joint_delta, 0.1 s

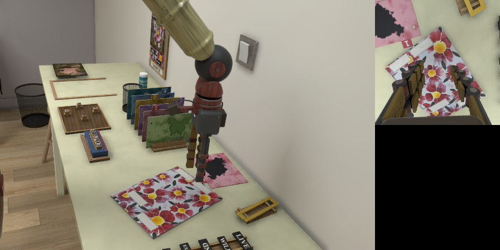R joints 15 31 30 75 0 44 -2, 662 -171 101, 0 1 -100, -24 -97 0, 49. Torso joints 260. Camera 297 -795 596, 41 79 -46, 91 -40 11

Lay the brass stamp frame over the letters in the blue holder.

R523591454397496554360500
